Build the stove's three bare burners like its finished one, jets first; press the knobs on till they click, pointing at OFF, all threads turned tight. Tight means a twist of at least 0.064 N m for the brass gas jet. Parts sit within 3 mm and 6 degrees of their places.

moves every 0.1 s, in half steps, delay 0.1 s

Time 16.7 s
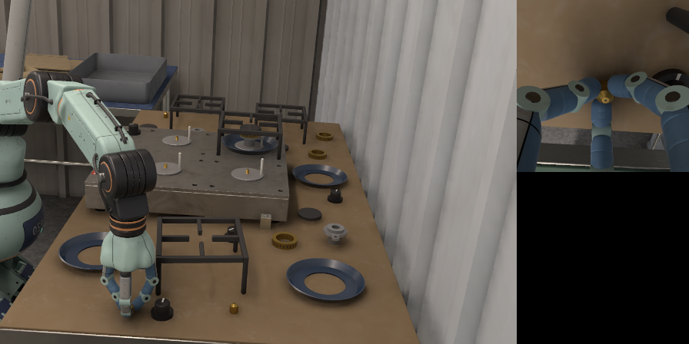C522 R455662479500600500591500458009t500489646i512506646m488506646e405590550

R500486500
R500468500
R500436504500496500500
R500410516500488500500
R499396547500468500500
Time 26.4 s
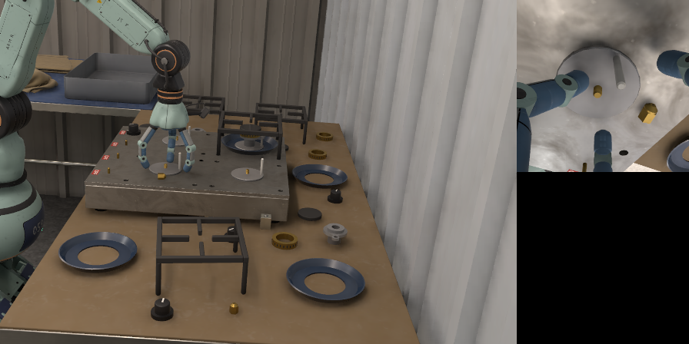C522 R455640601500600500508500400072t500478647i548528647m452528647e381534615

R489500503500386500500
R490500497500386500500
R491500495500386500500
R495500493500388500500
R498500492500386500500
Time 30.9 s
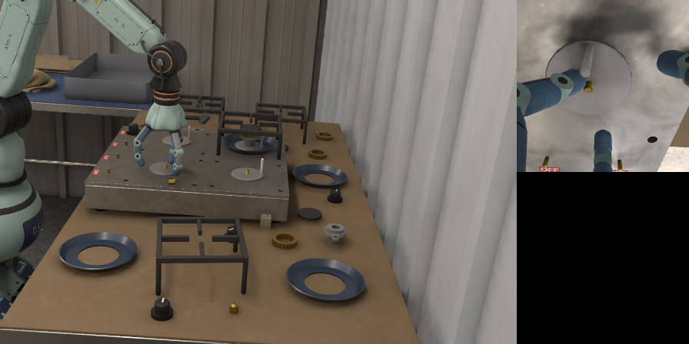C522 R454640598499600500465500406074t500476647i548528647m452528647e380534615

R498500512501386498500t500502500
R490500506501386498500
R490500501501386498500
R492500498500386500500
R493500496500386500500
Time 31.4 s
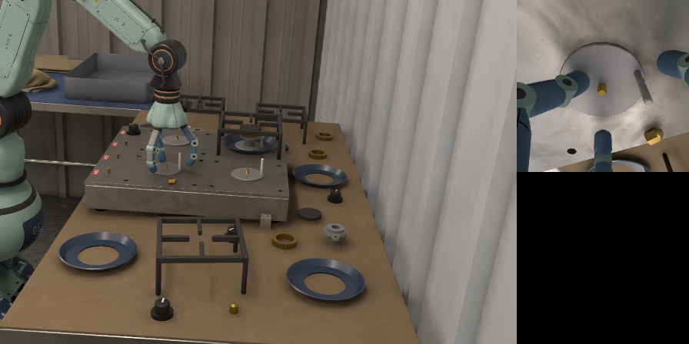C522 R454640601500600500566500425072t500479647i548528647m452528647e380533615

R495500493500384500500
R496500491500386500500
R500500491500386500500
R502500492500386500500
R506500494500384500500
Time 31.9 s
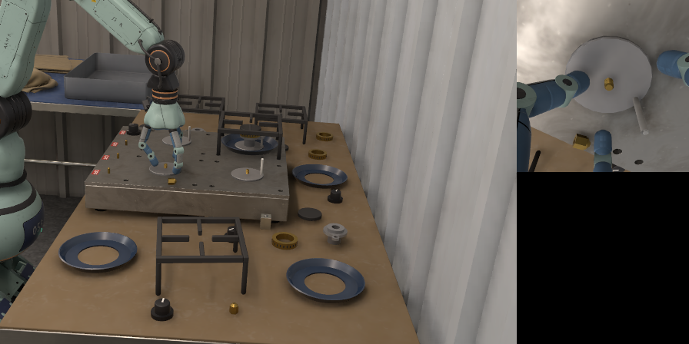C522 R453640599500600500597499524072t500479647i548528647m452528647e379533615

R509500496500384500500
R510500499498386499500
R511500501498388499500
R509500505500386500500
R508500507500386500500
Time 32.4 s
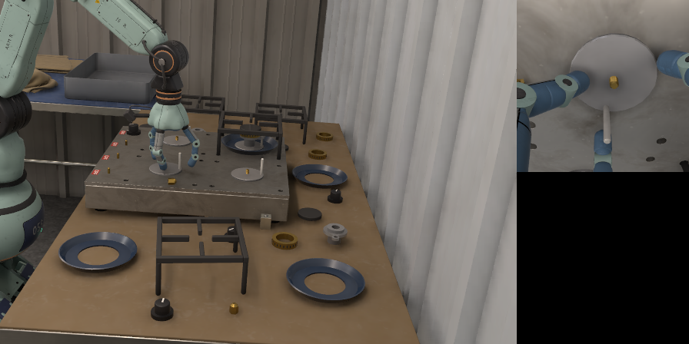C522 R455639599500600500523500597072t500479647i548528647m452528647e381534615

R506500510500386500500
R501500514500394500500
R489500519500434500500
R479500520500486500500
R489500512500546500500
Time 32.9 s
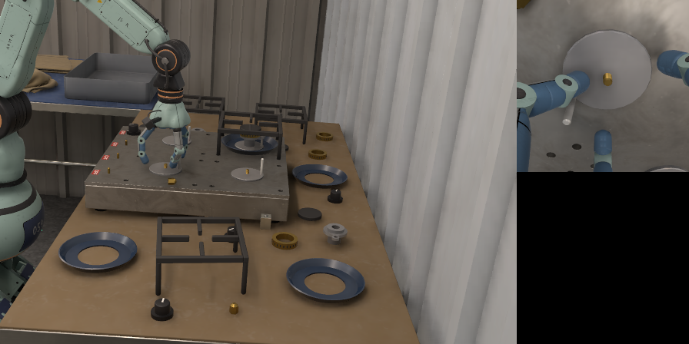C522 R455640603499600500444500583072t500479647i548528647m452528647e381534615

R506500501500592500500
R512500495500610500500
R510500494500614500500
R508500493500614500500
R508500491500614500500
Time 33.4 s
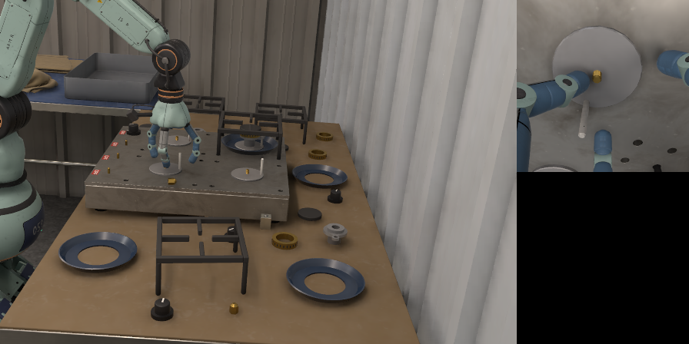C522 R456639603500600500529500596072t500479647i548528647m452528647e381534615

R506500490500616500500
R503500490500614500500
R500500491500614500500
R499500493500614500500
R499500493500614500500
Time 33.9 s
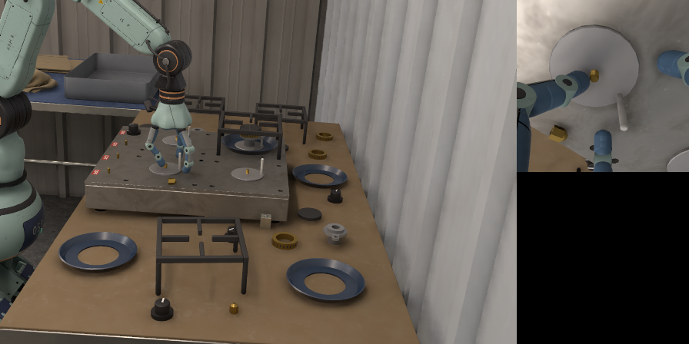C522 R457639600500600500598500518072t500479647i548528647m452528647e382534615

R498500492500614500500
R498500492500614500500
R498500492500614500500
R497500494500614500500t500501500
R495502493500614500500t500502499
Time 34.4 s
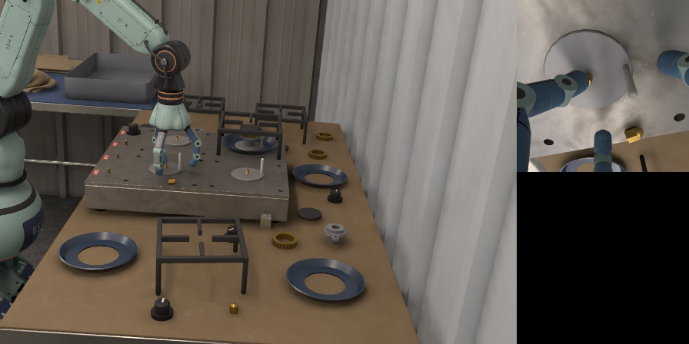C522 R456639598500600500562500421073t500478647i548528647m452528647e382534614

R493502492500614500500t500503499
R492500493500614500500t500503499
R490500494499616502500
R489500496499606502500t500501500
R494500499500564500500t500499501
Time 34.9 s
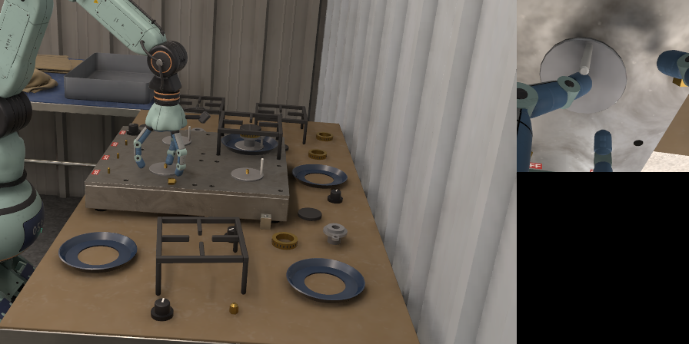C522 R454639596499600500459500409071t500481646i548528647m452528647e381534614

R498500499500522500500t500498501
hold
Rt500499500
R503500504500492500500
R511500518500452500500
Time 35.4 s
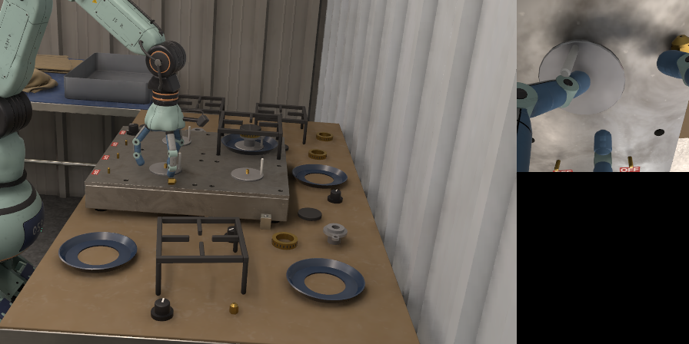C522 R453639596499600500443500418072t500479647i548528647m452528647e380533614

R517500530500408500500
R511500525501388498500
R499500513501384498500
R490500506500386500500
R490500501500386500500
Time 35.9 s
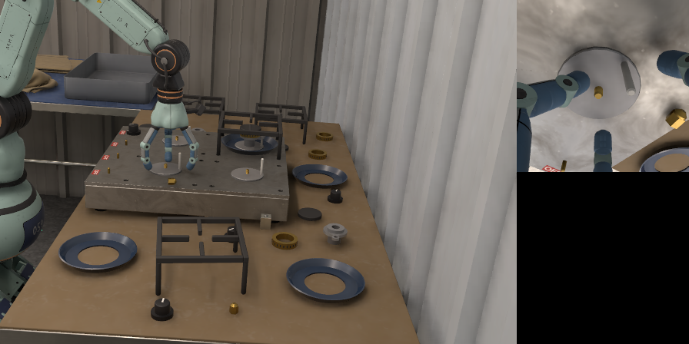C522 R455639601500600500518500402072t500479647i548528647m452528647e381534615

R492500498500386500500
R493500496500386500500
R494500494502384501500
R496500491502388501500
R500500491500386500500
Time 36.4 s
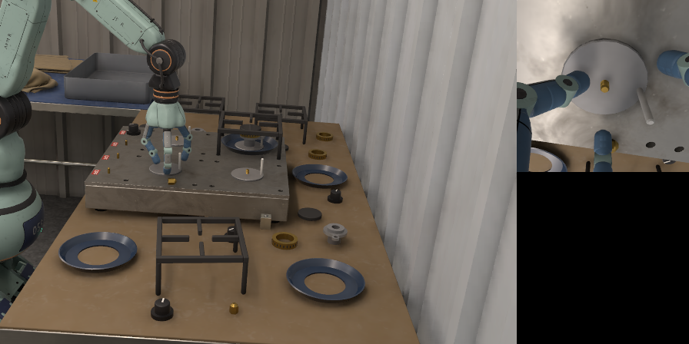C522 R453639600500600500598500481072t500479647i548528647m452528647e379533615

R503500490500384500500
R507500492500386500500
R507500495500388500500
R510500499500388500500
R511500501501386498500
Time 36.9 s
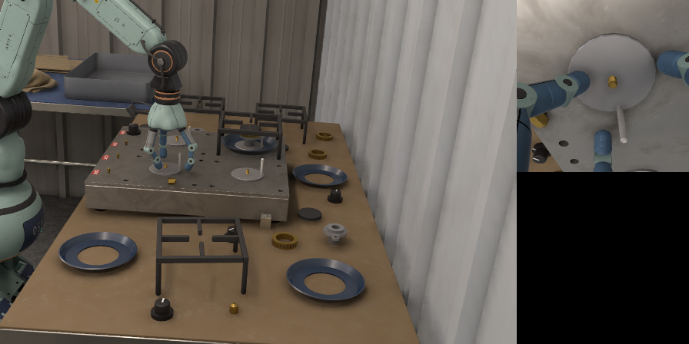C522 R454639598500600500562500578072t500479647i548528647m452528647e380533615

R510500506501384498500
R507500508498386499500
R505500512498388499500
R501500514500394500500
R490502517500434500500
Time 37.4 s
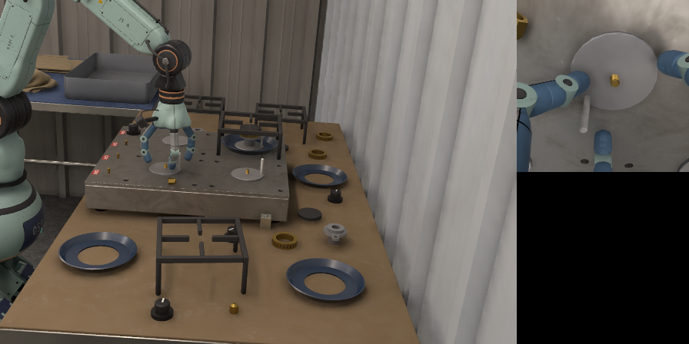C522 R456639601500600500460500592072t500479647i548528647m452528647e382534615

R479500520500486500500
R489498512500546500500
R503500502500592500500
R512502495500612500500
R511500492500614500500
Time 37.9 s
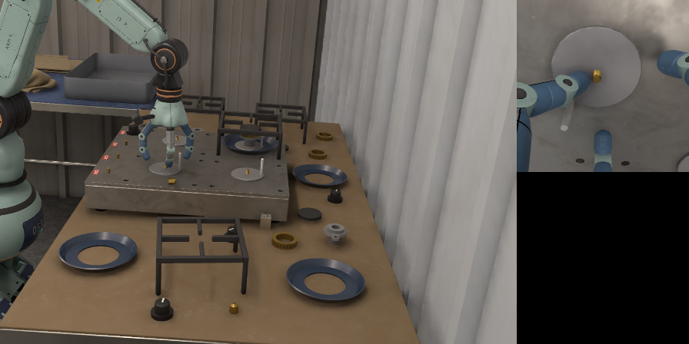C522 R455640603500600500486500599072t500479647i548528647m452528647e380533616

R509500491500614500500
R507500492500614500500
R505500491500614500500
R503500490500614500500
R500500491500612500500
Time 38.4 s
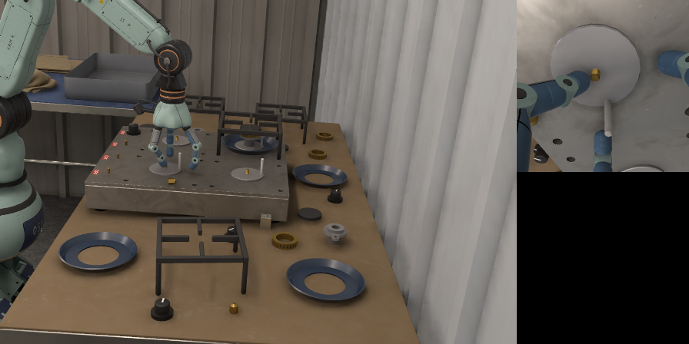C522 R457639601500600500582500557072t500479647i548528647m452528647e382534615

R499500493500612500500
R499500493500614500500
R499500493500616500500
R498500492500614500500
R498500492500614500500t500501499
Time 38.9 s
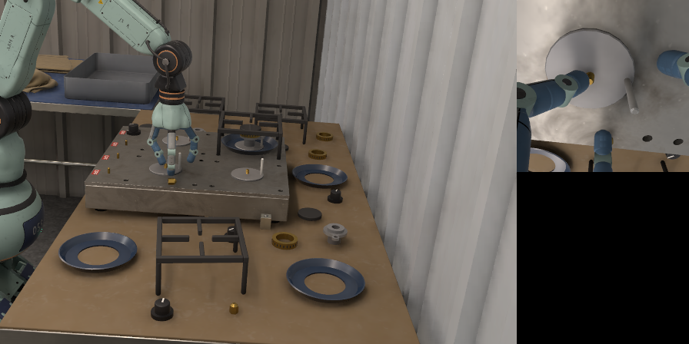C522 R457639599500600500589500454072t500478647i548528647m452528647e382534615

R498500492500614500500t500502499
R495502493500614500500
R492502493500612500500t500503499
R492500493499612502500t500502500
R490500494499614502500t500501501
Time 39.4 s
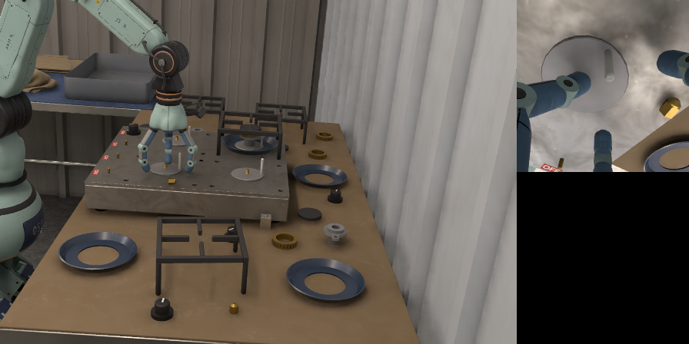C522 R455639597500600500500500400071t500480646i548528647m452528647e381534614

R489500496498606499500t500499501
R492500498498566499500t500498500
hold
Rt500499500
R502500501500500500500
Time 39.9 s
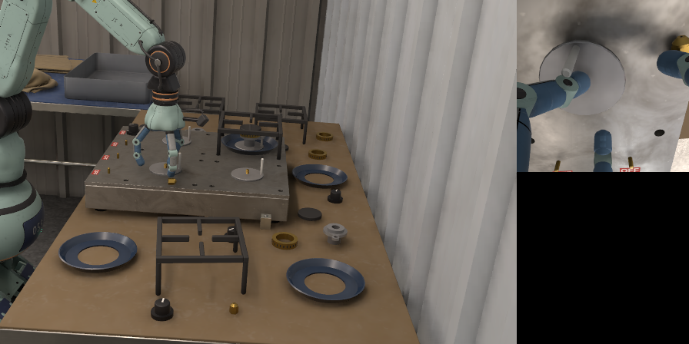C522 R453639596500600500442500418072t500479646i548528647m452528647e380533615

hold
R500500500
R501500503500492500500
R511500518500454500500
R517500530500414500500
R511500525500396500500
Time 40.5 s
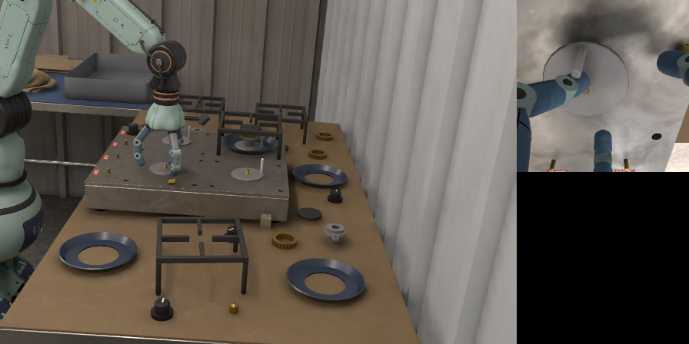C522 R454639597500600500448500415072t500479647i548528647m452528647e381534615

R498500512500394500500
R491500504502392501500
R488500500502392501500
R490500497501392498500
R492500493501392498500
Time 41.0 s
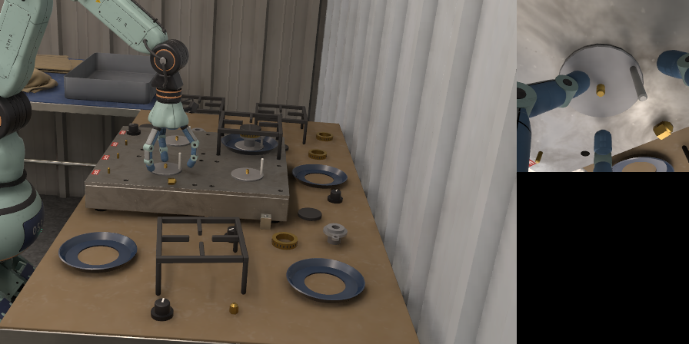C522 R454639601500600500544500410072t500479647i548528647m452528647e380533615

R496500491500392500500
R499500490499392502500
R503500490500392500500
R505500491500394500500
R507500492500394500500
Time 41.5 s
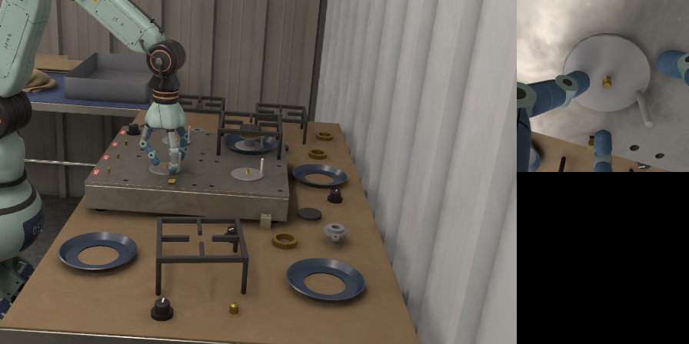C522 R453639599500600500600500502072t500479647i548528647m452528647e379533615

R511500497500392500500
R513500501500392500500
R513500505500400500500
R511500518500440500500
R508500527498486499500
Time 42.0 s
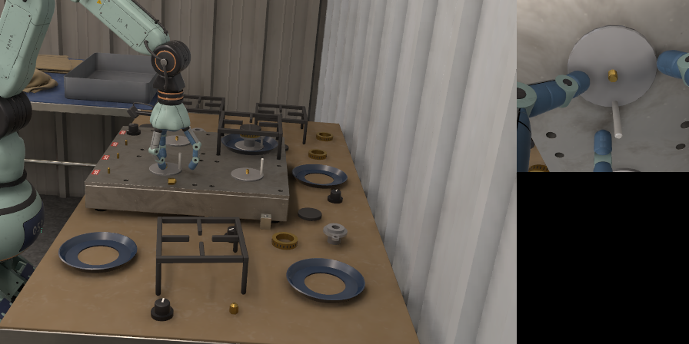C522 R456639599500600500552500585072t500479647i548528647m452528647e382534614

R506500515498542499500
R504500497500588500500
R501500489501606498500
R500500488500608500500
R496500491500608500500
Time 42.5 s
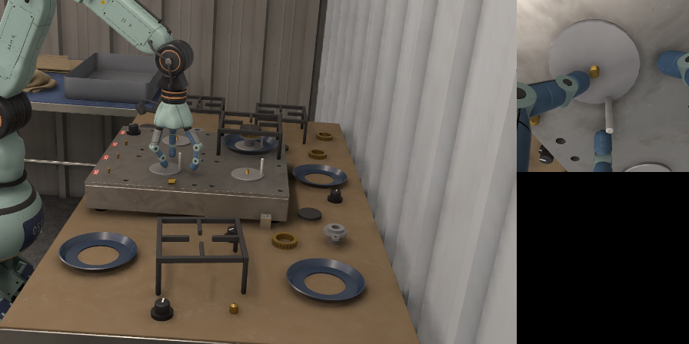C522 R458640601500600500584500554072t500479647i548528647m452528647e383534615

R498500492500608500500
R497500494500608500500
R497500494500608500500
R496500495500608500500
R496502495500606500500t500501500
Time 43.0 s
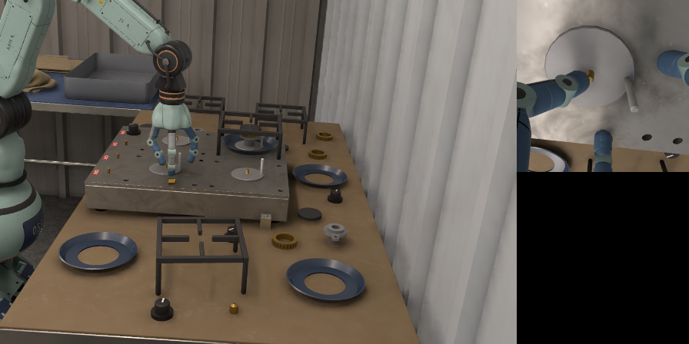C522 R457639598500600500589500455072t500479647i548528647m452528647e382534615

R496502495500608500500
R497502494500608500500t500502500
R495502493500608500500
R494500494500608500500t500502499
R490500497500606500500t500501499
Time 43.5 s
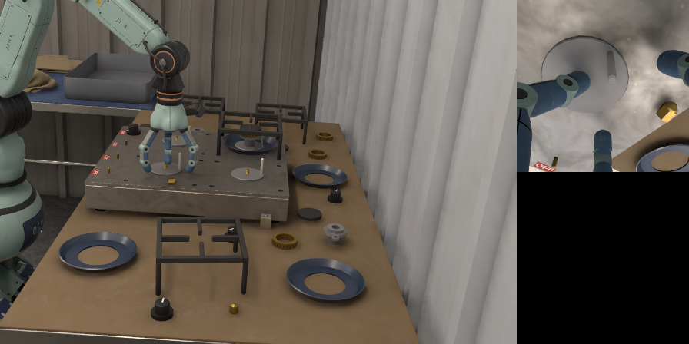C522 R455640597500600500507500400072t500480647i548528647m452528647e382534614

R490500497499600502500t500500499
R495500497499562502500t500499500
R499500502500516500500
R507500516500472500500t500499501
R514500528498440499500
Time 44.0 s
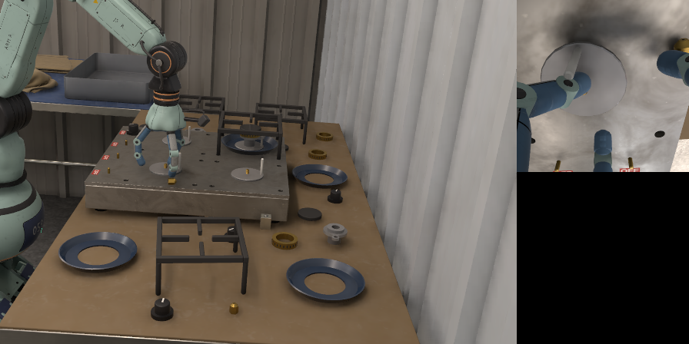C522 R454640597500600500443500418071t500480646i548528647m452528647e380534614

R506502522500426500500
R494502506500428500500
R491500500501456498500
R496500500
hold
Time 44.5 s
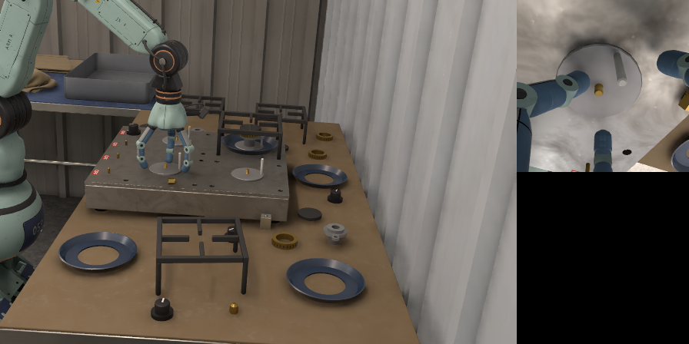C522 R454640600500600500495500400072t500479647i548528647m452528647e380533615

hold
R503498504500526500500
R503498506500550500500
R503500504500560500500
R499502497500556500500
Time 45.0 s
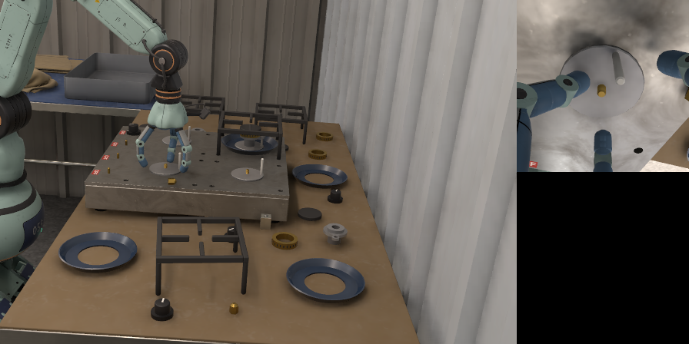C522 R455640601500600500477500403072t500479647i548528647m452528647e380533615

R497502496500534500500
R499500497500512500500
hold
hold
Rt500498500i492495500m508495500
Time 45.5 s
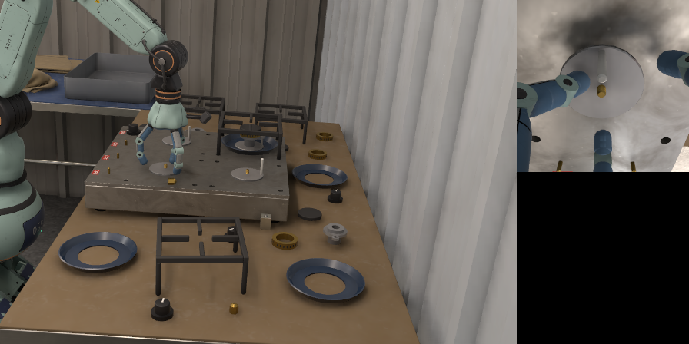C522 R454640600500600500451500413072t500479647i548528647m452528647e380533615

Ri493496501m506496501
Ri494496501m506496501
Ri494497501m505497501
Ri494496501m506497501
Ri494496500m506497500
